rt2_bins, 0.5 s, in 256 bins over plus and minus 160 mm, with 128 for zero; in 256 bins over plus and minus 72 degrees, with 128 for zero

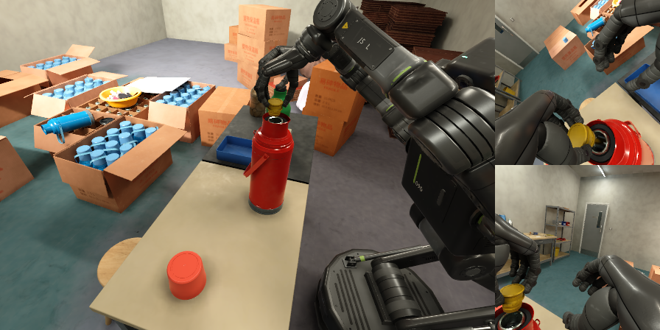R 573 -225 402, 40 57 -71, 88 -3 47, 40, tips 14 19 125, 21 74 125, 4 74 126, -12 75 121, -27 77 109. L 569 -113 385, 0 0 -100, -95 32 0, 32, tips 16 -22 124, 21 -68 125, 4 -71 125, -12 -64 122, -27 -66 109. Camera 638 487 634, 0 -79 -62, -100 -3 4

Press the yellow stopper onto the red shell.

0 128 128 128 128 128 128 150 128 128 128 128 128 128 128 128 128 128 128 128 128 128 128 124 124 129 128 128 127 207 128 128 128 128 128 128 128 128 128 128 128 128 128 128 128
